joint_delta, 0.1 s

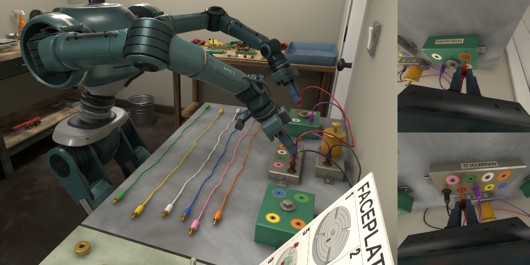R joints 101 13 -124 80 66 -42 74, 628 -29 77, 60 14 -79, -22 98 1, 12. L joints 99 59 -114 89 85 -37 16, 609 321 102, 58 -20 -79, 33 94 1, 12. Torso joints 406. Base. Camera 657 -809 484, -33 84 -44, 93 36 0

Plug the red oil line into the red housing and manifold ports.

R495500499497496502501488 L494499499498497506501488 B500500500
